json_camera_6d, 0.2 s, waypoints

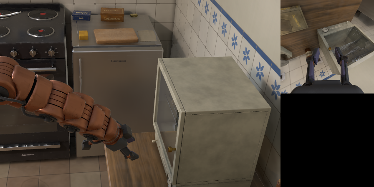R -27 168 1257, 42 41 81, -21 -82 53, 48. Camera 1110, 5 -85 -52
{"arm": {"position": [-0.027, 0.168, 1.257], "rotation": [-0.882, 0.392, 0.261, -0.207, -0.821, 0.532], "gripper": 0.048}}

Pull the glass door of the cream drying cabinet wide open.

{"arm": {"position": [-0.004, 0.174, 1.294], "rotation": [-0.853, 0.345, 0.391, -0.131, -0.867, 0.481], "gripper": 0.048}}
